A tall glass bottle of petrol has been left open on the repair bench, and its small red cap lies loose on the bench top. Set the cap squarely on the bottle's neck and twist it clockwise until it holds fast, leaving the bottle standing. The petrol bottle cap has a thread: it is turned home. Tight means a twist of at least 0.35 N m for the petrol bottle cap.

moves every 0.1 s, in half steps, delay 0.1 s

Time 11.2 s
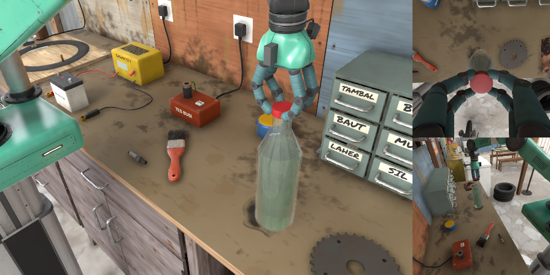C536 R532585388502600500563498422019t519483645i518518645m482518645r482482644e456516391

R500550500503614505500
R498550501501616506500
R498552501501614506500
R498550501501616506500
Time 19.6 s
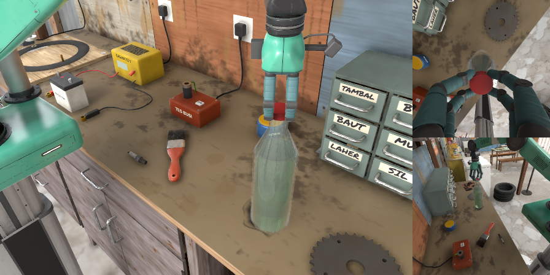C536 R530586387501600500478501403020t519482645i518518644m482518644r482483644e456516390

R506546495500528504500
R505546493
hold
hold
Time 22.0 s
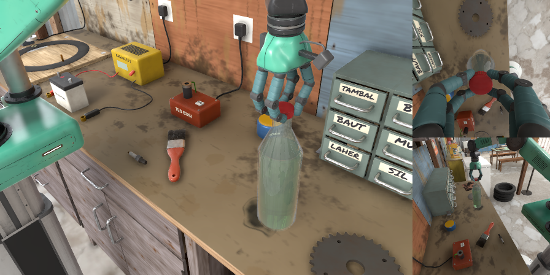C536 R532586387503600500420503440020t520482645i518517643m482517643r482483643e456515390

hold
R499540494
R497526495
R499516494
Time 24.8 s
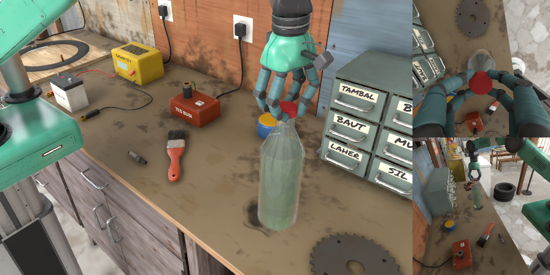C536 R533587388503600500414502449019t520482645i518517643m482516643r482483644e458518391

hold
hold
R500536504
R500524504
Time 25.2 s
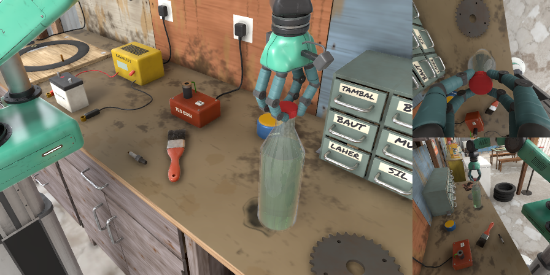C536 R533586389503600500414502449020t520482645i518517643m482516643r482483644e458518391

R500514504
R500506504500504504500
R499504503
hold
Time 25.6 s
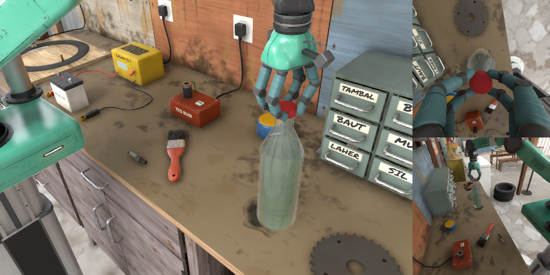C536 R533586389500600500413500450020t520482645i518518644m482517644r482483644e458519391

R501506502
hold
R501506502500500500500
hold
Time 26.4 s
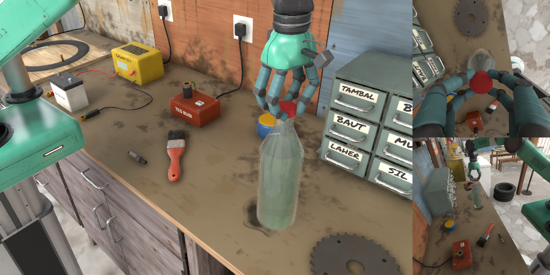C536 R533586389502600500413501450020t520482645i518518644m482517644r482483644e458518392

R497538515499502494500
R498546514501504497500
R500550509501508502500
R503552505502514504500
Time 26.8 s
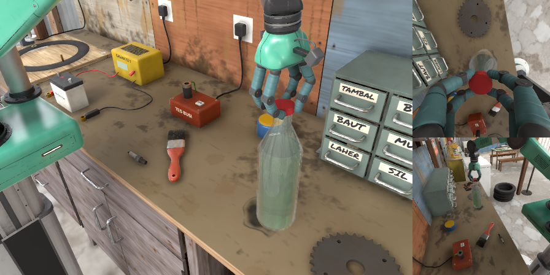C536 R532586391507600500413506452020t520482645i518518643m482516643r482482644e454513393

R503552505500520504500
R501550506501516506500
hold
Ri500471487m500469485
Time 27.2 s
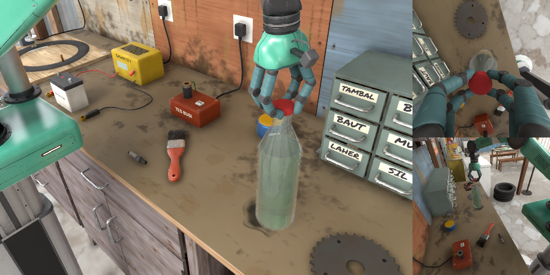C536 R532587391507600499408506460019t520482645i518517643m482516643r482483644e454513393

hold
hold
R504550507500510504500
R504550507500516504500
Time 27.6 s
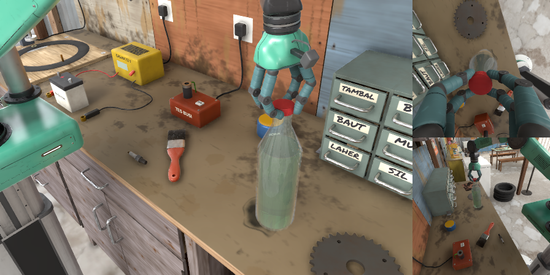C536 R532587391507600499408506461019t520482645i518517643m482516643r482483644e454513393

hold
R503550505501506506500
hold
hold
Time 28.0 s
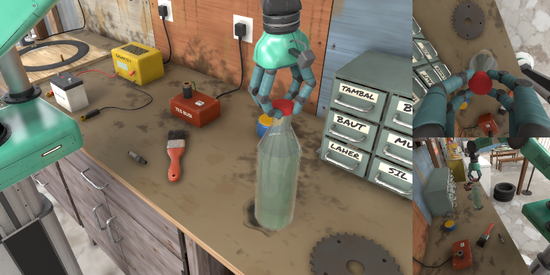C536 R532587391507600499406506467019t520482645i518517643m482516643r482483644e454513393

hold
R503538501501502506500
R502526495503502510500
R500514491503502510500
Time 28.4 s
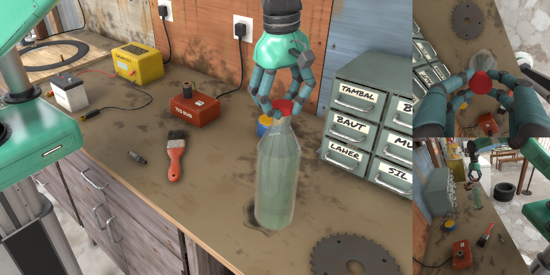C536 R532586390506600499406505467020t520482645i518517643m482516643r482483644e454513393

R500506491503502510500
R499504494
hold
Ri500469485m500466483
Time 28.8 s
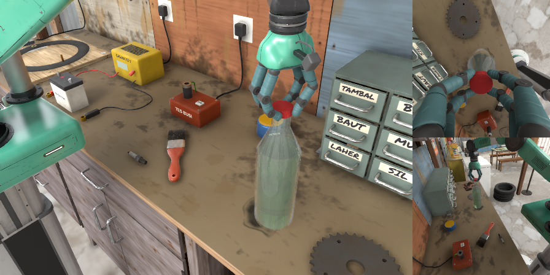C536 R532586389501600500405501467020t520482645i518518644m482517644r482483644e456516391

hold
hold
hold
hold
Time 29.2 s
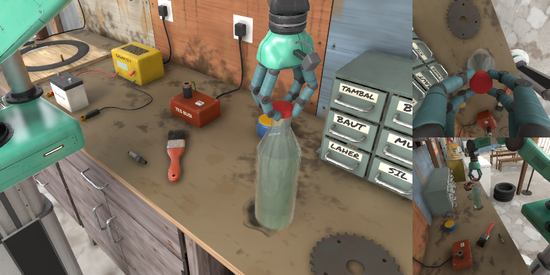C536 R532586389501600501405501468020t520482645i518518644m482517645r482483644e456516391

hold
hold
hold
hold
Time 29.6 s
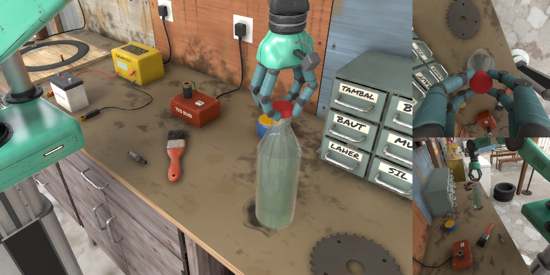C536 R532586389501600501405501468020t520482645i518518644m482517645r482483644e456516391

hold
hold
hold
hold
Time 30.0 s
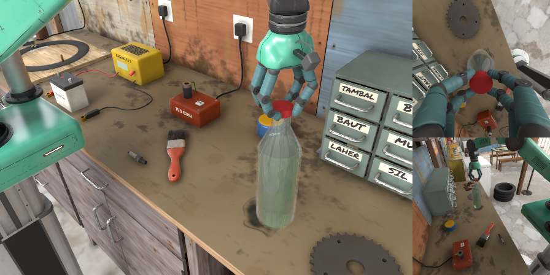C536 R532586389501600501405501468020t520482645i518518644m482517645r482483644e456516391

hold
hold
Ri500468484m500466481
hold
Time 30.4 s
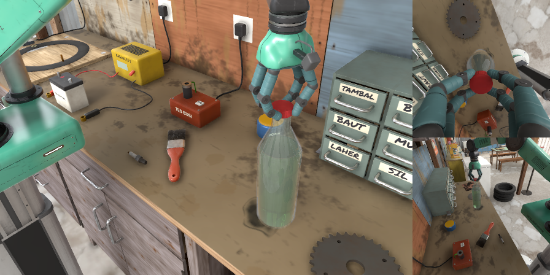C536 R532586389501600501405502468020t520482645i518518644m482517645r482483644e456516391

hold
hold
hold
hold
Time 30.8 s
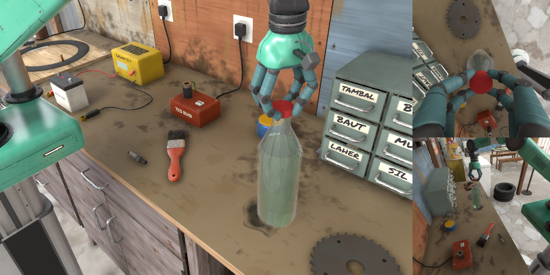C536 R532586389501600501405502468020t520482645i518518644m482517645r482483644e456516391

hold
hold
hold
hold
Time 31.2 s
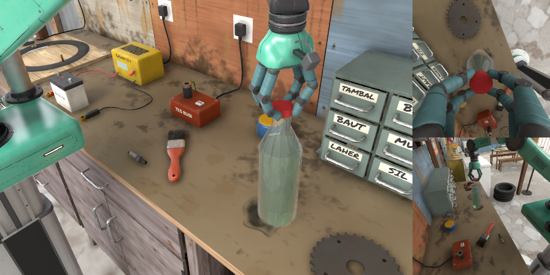C536 R532586389502600501405502468020t520482645i518518644m482517645r482483644e456515391

hold
hold
hold
Rt498522490
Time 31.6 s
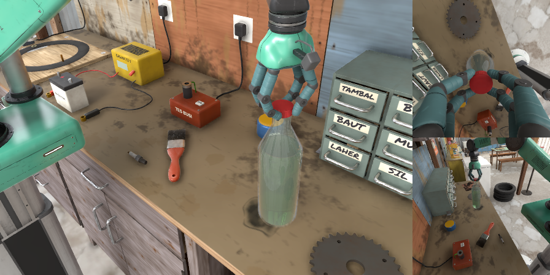C536 R532586389502600501405502468020t520482645i518518644m482517645r482483644e456515391

hold
hold
hold
hold
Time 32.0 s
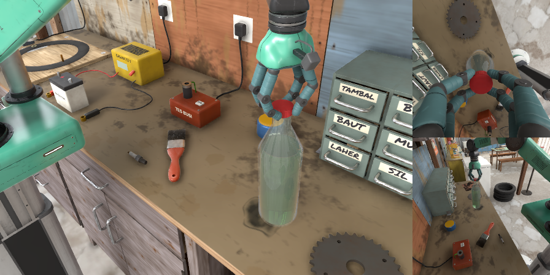C536 R532586389502600501405502468020t520482645i518518644m482517645r482483644e456515391

hold
hold
hold
hold
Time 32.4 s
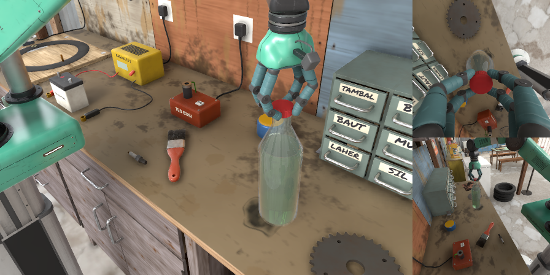C536 R532586389502600501405502468020t520482645i518518645m482517645r482483644e456515391

hold
hold
hold
hold
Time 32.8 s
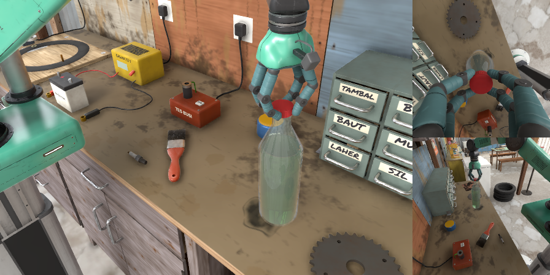C536 R532586389502600501405502468020t520482645i518518645m482517645r482483644e456515391

hold
Ri500468483m500465480r500532484
hold
hold
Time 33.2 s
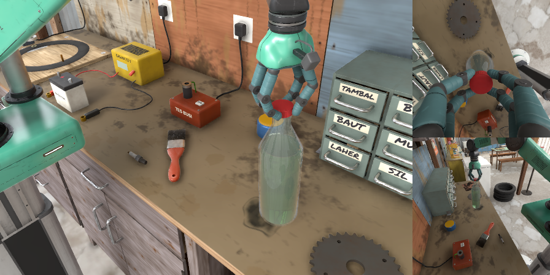C536 R532586389502600501405502468020t520482645i518518645m482517645r482483644e456515391

hold
hold
hold
hold
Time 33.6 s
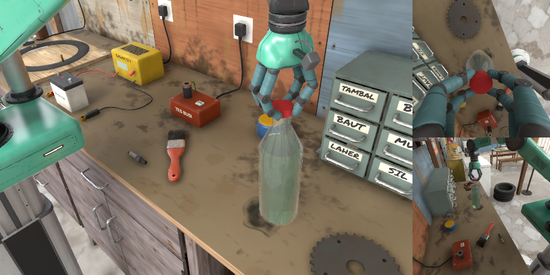C536 R532585389502600501405502468020t520482645i518518645m482517645r482483644e456515391

hold
hold
hold
hold
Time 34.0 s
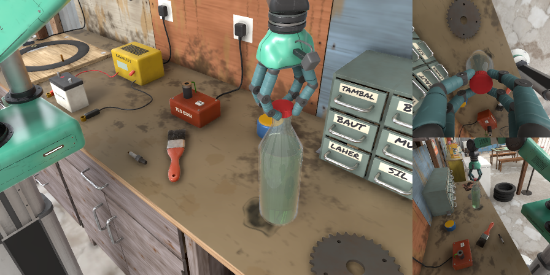C536 R532585389502600501405502468020t520482645i518518645m482517645r482483644e456515391

hold
hold
hold
hold
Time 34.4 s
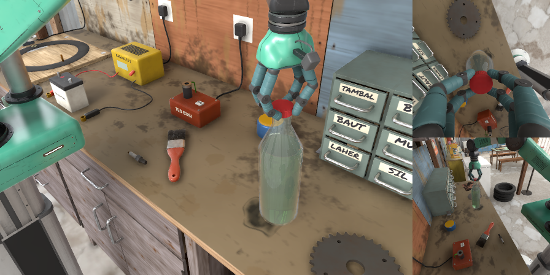C536 R532585389502600501405502468020t520482645i518518645m482517645r482483644e456515391

hold
hold
Rt498521491i500467482m500465479r500532485
hold
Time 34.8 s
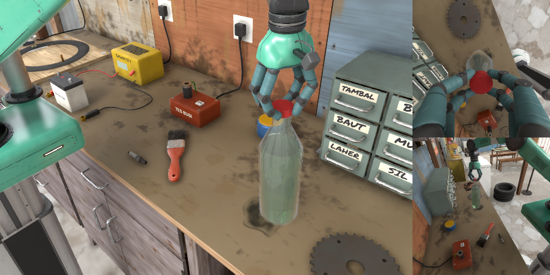C536 R532585389502600501405502468020t520482645i518518645m482517645r482483644e456515391

hold
hold
hold
hold
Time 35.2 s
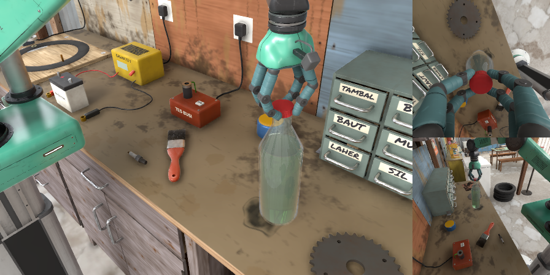C536 R532585389502600501405502468020t520482645i518518645m482517644r482483644e456515391

hold
hold
hold
hold
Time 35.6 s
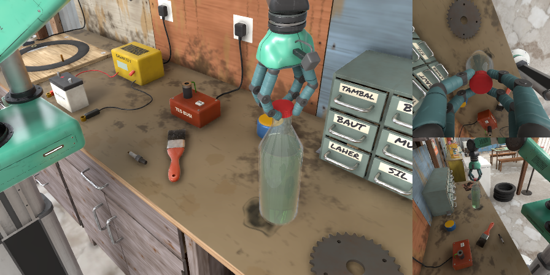C536 R532585389502600501405502468020t520482645i518518645m482517644r482483644e456515391

hold
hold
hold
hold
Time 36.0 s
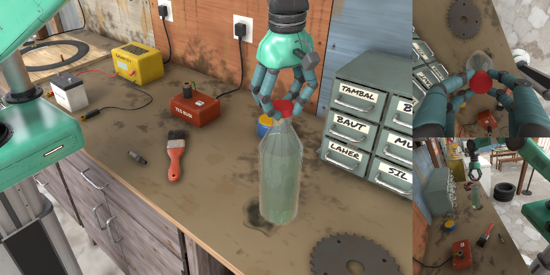C536 R532585389502600501405502468020t520482645i518518645m482517644r482483644e456515391

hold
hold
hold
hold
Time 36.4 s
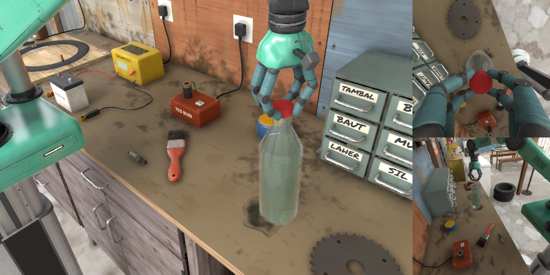C536 R532585389502600501405502468020t520482645i518518645m482517644r482483644e456515391

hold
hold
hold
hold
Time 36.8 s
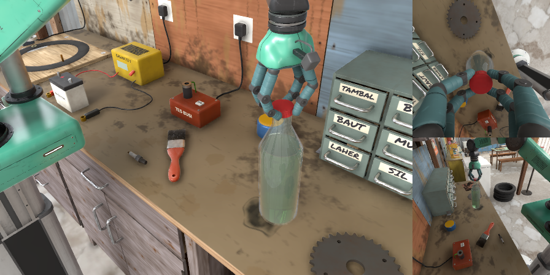C536 R532585389502600501405502468020t520482645i518518645m482517644r482483644e456515391

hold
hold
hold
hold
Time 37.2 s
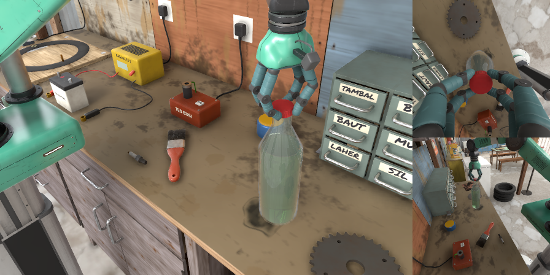C536 R532585389502600501405502468020t520482645i518518645m482517644r482483644e456515391

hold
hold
R505510506
R513510516
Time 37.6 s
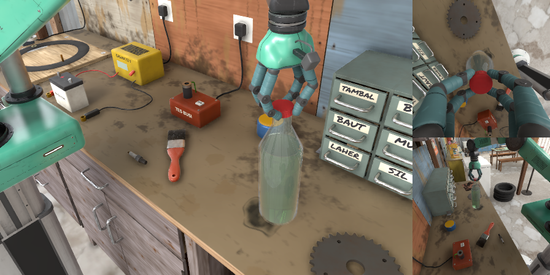C536 R532585389502600501405502468021t520482645i518518645m482517644r482483644e456515391

R518510522498500505500
R515512521
R510520511499500503500
R505530502
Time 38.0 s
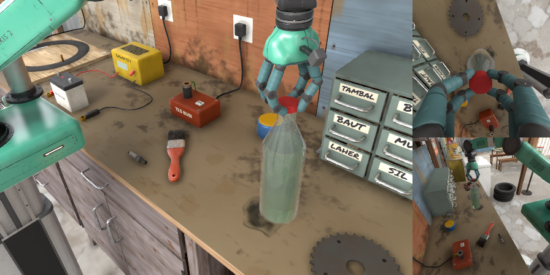C536 R535586393501600501405501468020t520481645i518517644m482516644r482482645e459520393

R503538496
R506546495t498524488i500470485m500468483r500534482
R506548495
hold
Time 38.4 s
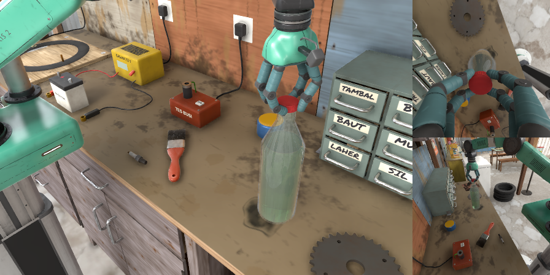C536 R535586393502600501405502468020t520482645i518517643m482516643r482482644e459520393

hold
hold
hold
hold
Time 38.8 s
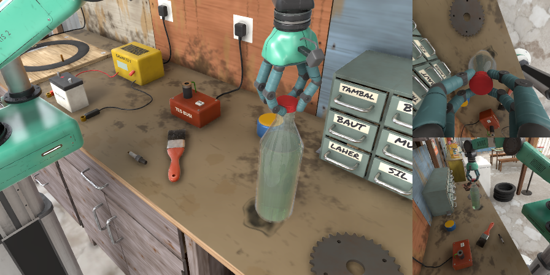C536 R535586393502600501405502468020t520482644i518518643m482517643r482483644e459521393

hold
hold
R505548497
hold
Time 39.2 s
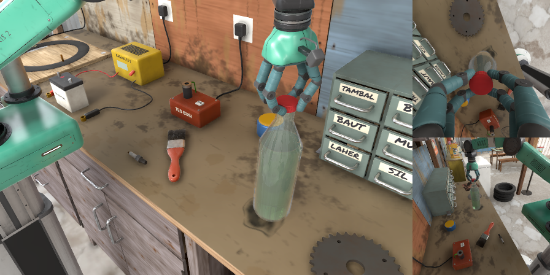C536 R535586393502600501405502468020t520482644i518518643m482517643r482483643e460521393

R506548499
hold
hold
hold
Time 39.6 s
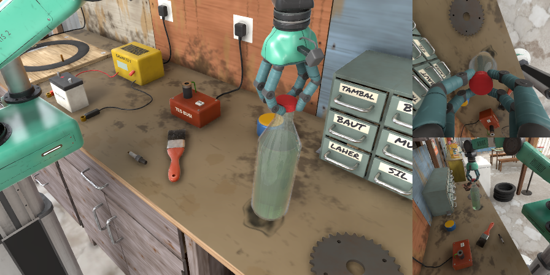C536 R535586394501600501405502468020t520482645i518518643m482516643r482483643e459521394

hold
hold
hold
hold
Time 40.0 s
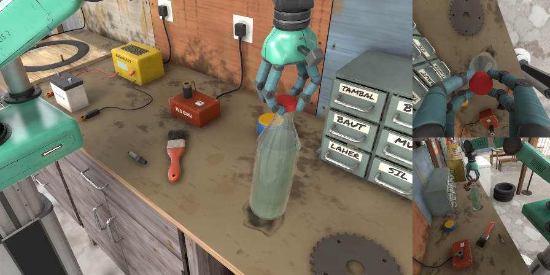C536 R535586394501600501405502468020t520482645i518518643m482516642r482483643e459521394

Rt498523490m500468486r500532485
hold
R505548497
R504550498
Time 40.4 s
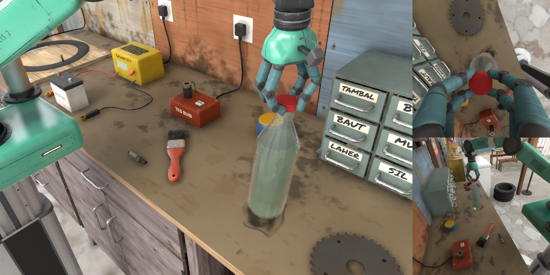C536 R535586394501600501405502468020t520482645i518518643m482516642r482483643e459521394

hold
hold
hold
hold
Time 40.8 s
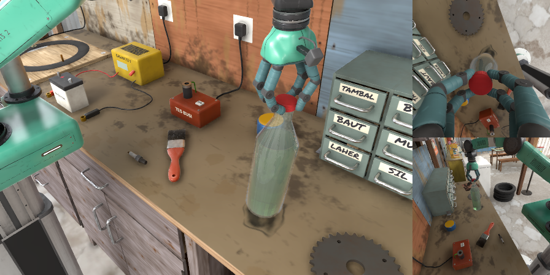C536 R534586394502600501405502468020t520481645i518518643m482516642r482483643e459520394

hold
hold
R505550497
R504550498497506504500
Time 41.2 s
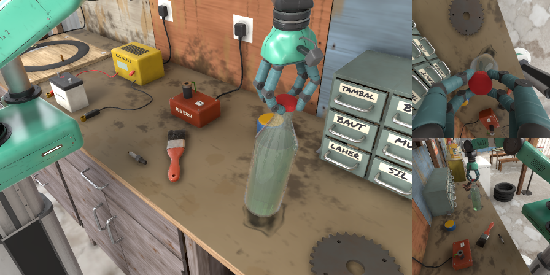C536 R534586394502600501405502468020t520481645i518518643m482515642r482483643e459520394

R504550498497510504500
hold
hold
hold
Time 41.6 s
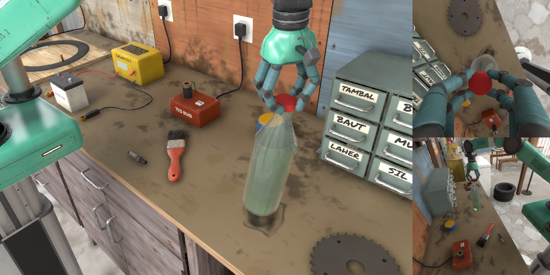C536 R534586394502600501404502472021t520481646i518517643m482515641r482482643e459520394

hold
hold
hold
hold
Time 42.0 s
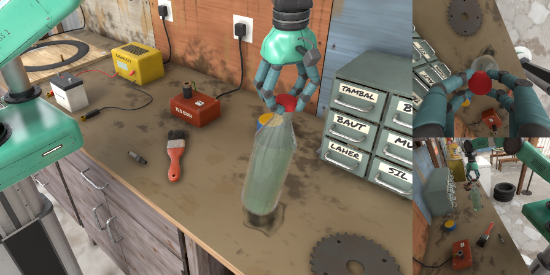C536 R534586394502600501404502472021t520481646i518517643m482515641r482482643e459520394

R504548500497508504500
R503548501497512504500
hold
hold
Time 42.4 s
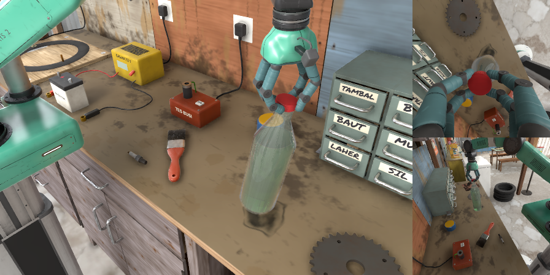C536 R534586394502600501403502476020t520480646i518517643m482514641r482482644e459520394

hold
hold
hold
Rt498526488i500471487m500471488r500534484
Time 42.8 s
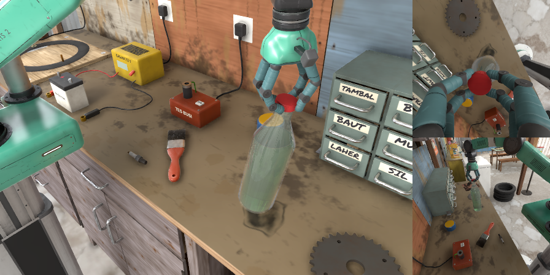C536 R534586394502600501403502477021t520480646i518517643m482514641r482482644e459520394

hold
R504548498497502504500
R504548498497508504500
R502546499497510504500
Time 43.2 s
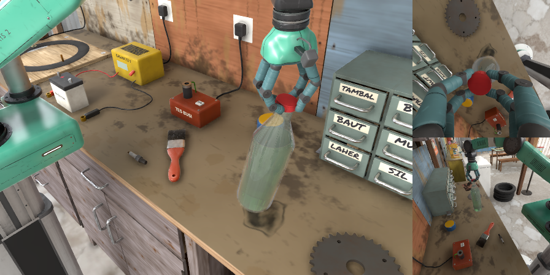C536 R534586394501600501403502478021t520480646i518517642m482514640r482482644e459520394

R502546499497508504500
hold
hold
hold
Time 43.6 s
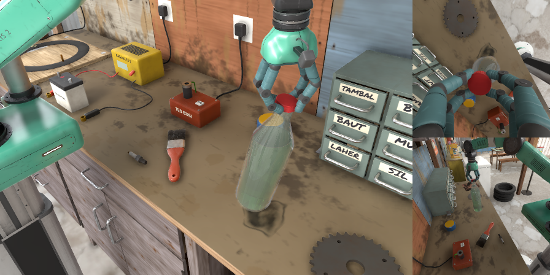C536 R534586394501600501402501482021t520480646i518516642m482514640r482481644e459520394

R503534501
R501524502t499520491i500478491m500478492r500527489
R501512502t499507498i500492498m500492499r500510498
R501502502t500499500i500501500m500500501r500499500
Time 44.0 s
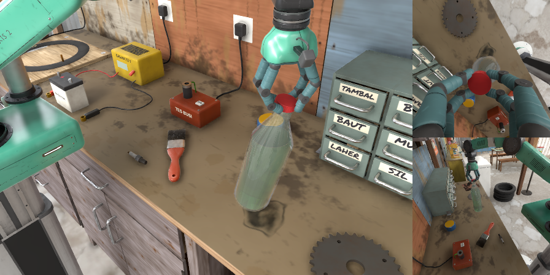C536 R534586395500600501402500482021t521480646i518517643m482514641r482481644e459520394

R503498501t500497500i500502500m500502500r500498500
R502498499t500501499i500500499m500499499r500502499
R500498500t500500499i500501500m500501500r500501500
Rt499494500i500506501m500507502r500495501
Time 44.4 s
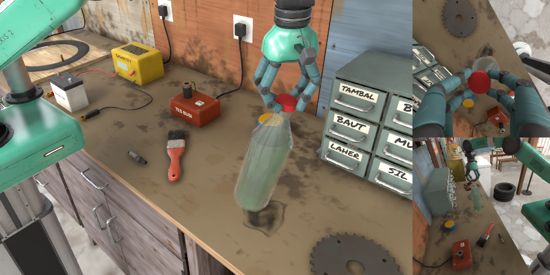C536 R534586395499600501402500482026t521477647i518519643m482516641r482478645e459520394

Rt498492499i500511502m500513504r500492501
Rt498493500i500513503m500516505r500491502
Rt499498500i500512502m500516504r500495501
Ri500507502m500512503
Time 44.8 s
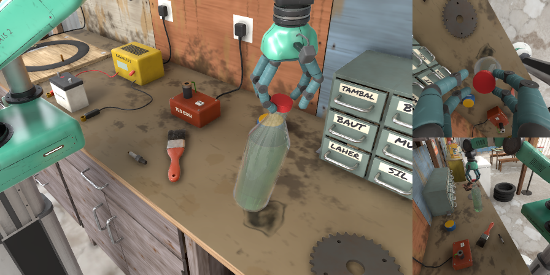C536 R534585395500600500402500482045t519469646i518530646m482529645r482471646e459519394

Ri500499500m500508502
Ri500496500
R502502499i500495500m500500501
Rm500498500
